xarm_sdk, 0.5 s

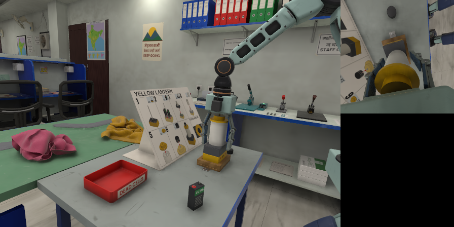R 468 8 86, 0 -1 -100, -99 12 -1, 85. Base. Camera 317 721 337, 44 -88 -21, -89 -46 6
arm.set_servo_cartesian([467.9, 8.1, 85.9, -179.7, -0.5, -96.7])
arm.set_gripper_position(525)
base.move(0.0, 0.0, 0.0)

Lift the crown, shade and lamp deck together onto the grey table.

arm.set_servo_cartesian([467.8, 7.7, 85.8, -179.6, -0.4, -96.7])
arm.set_gripper_position(139)
